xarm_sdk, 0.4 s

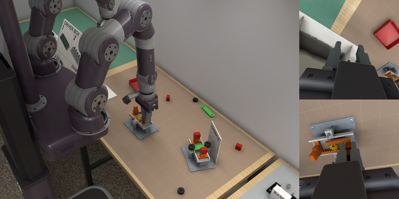R 339 -125 86, -1 0 -100, 0 -100 0, 11. L 435 315 198, 0 0 -100, 40 -92 0, 38. Base. Camera -235 -892 1001, 47 60 -65, 80 -60 1
right.set_servo_cartesian([339.0, -125.0, 85.8, 179.8, 0.5, -0.2])
right.set_gripper_position(97)
left.set_servo_cartesian([435.0, 315.4, 197.9, -179.8, -0.1, 23.4])
left.set_gripper_position(342)
base.move(0.0, 0.0, 0.0)

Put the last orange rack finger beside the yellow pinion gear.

right.set_servo_cartesian([339.7, -123.1, 81.8, 179.8, 0.4, -0.2])
right.set_gripper_position(0)
left.set_servo_cartesian([434.6, 315.6, 198.0, -179.8, -0.1, 23.4])
base.move(0.1, 0.1, 0.0)
